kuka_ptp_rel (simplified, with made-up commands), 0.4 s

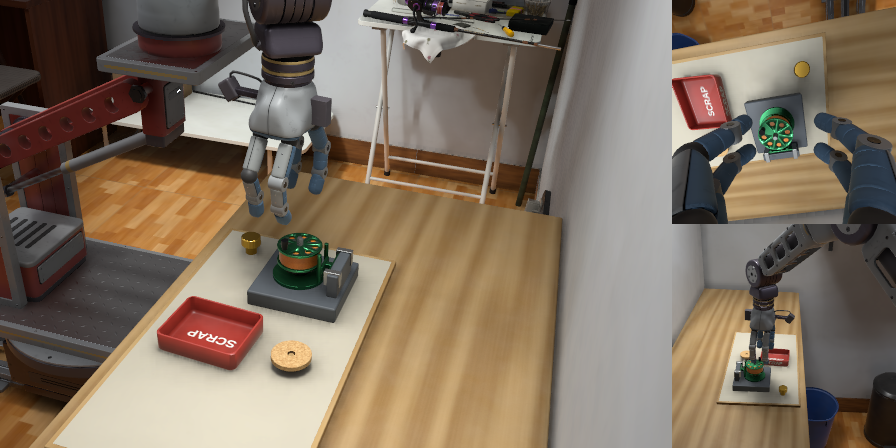R joints 51 47 82 0 51 -134, 671 -510 134, 0 0 -100, 14 99 0, 66, tips 19 -41 147, 18 40 147, -18 42 146, -18 -41 147. Torso joints 450. Base. Camera 942 -1257 561, -23 83 -51, 96 29 4

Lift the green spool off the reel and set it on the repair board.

PTP_REL {A1 -0.48, A2 4.50, A3 -5.81, A4 -0.08, A5 1.47, A6 -5.21}
GRIP(66.3)
